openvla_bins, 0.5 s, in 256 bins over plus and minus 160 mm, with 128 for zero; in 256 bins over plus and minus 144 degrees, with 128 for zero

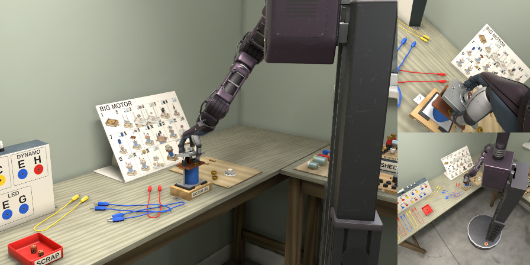R -27 77 1494, -1 96 27, -76 -18 62, 48, tips 13 11 104, 20 71 105, 5 71 105, -8 36 47, -18 35 42. Base. Camera 599, 0 -97 -26

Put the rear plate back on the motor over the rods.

131 110 127 128 128 128 226 128 115 128 128 136 128 128 136 128 128 127 132 128 128 131 128 128 128
